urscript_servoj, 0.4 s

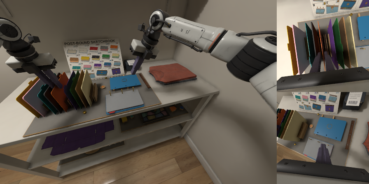R joints 102 15 -88 58 -74 76 -157, 626 -11 177, 20 40 -89, 37 -87 -31, 0. L joints 89 53 -66 79 77 -103 36, 564 388 144, 20 4 -98, 22 -97 0, 16. Torso joints 278. Base. Camera 154 -6 435, 75 -5 -66, -7 -100 0
servoj([1.7854, 0.2649, -1.5293, 1.0099, -1.2885, 1.3255, -2.7338]) # right
rq_move(255) # right
servoj([1.5478, 0.9216, -1.1559, 1.3798, 1.3517, -1.7918, 0.6240]) # left
rq_move(223) # left
set_torso([0.278])
set_base([0.000, 0.000, 0.0000])

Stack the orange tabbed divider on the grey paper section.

servoj([1.5324, 0.9331, -1.1538, 1.3964, 1.3473, -1.7709, 0.6287]) # left
rq_move(255) # left
set_base([0.000, 0.000, 0.0004])
